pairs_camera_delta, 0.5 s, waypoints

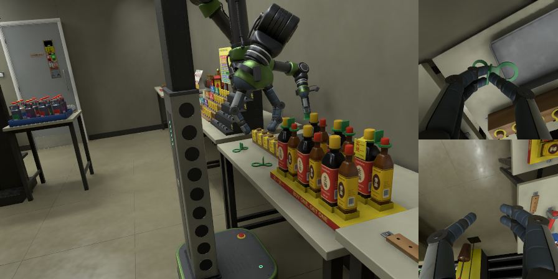R 117 -30 678, 13 99 8, 99 -13 6, 42, tips 0 -30 145, 12 29 147, -12 29 146. L 552 -158 1638, 25 94 25, -29 32 -90, 0, tips 0 8 144, 12 -7 146, -12 -7 146. Base. Camera 536, -10 -95 -29

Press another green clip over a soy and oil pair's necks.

R: position x=+0 y=+0 z=+0 grip=+1 thumb thumb_x=+0 thumb_y=+1 thumb_z=+0 index index_x=+0 index_y=+0 index_z=+0 middle middle_x=+0 middle_y=+0 middle_z=+0 | L: position x=+20 y=-26 z=-55 rotation rx=+14.4 ry=+51.3 rz=+8.5 thumb thumb_x=+0 thumb_y=-31 thumb_z=-22 index index_x=+0 index_y=+29 index_z=-17 middle middle_x=+0 middle_y=+28 middle_z=-16 | base forward=+0 left=+0 turn_left=+0.0
